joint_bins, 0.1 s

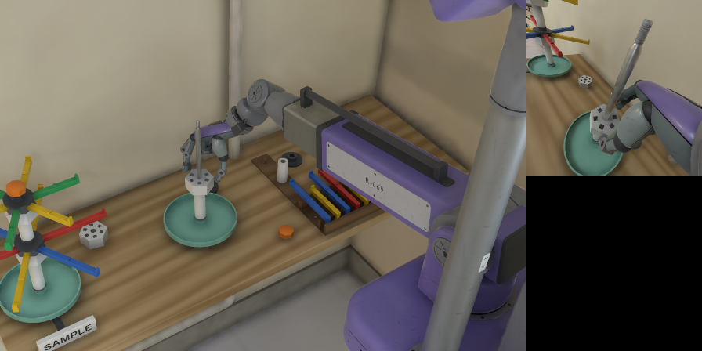R joints -4 82 92 38 -59 -33, 669 166 158, -18 31 -93, 86 50 0, 62, tips 14 8 122, 24 85 123, 7 85 123, -7 29 66, -17 31 57. Torso joints 660. Base. Camera -457 808 1297, 61 -44 -66, -56 -83 3

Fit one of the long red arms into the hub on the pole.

129 130 129 126 126 129 174 128 128 128 128 128 128 128 128 128 128 128 131 128 128 129 128 128 128 128
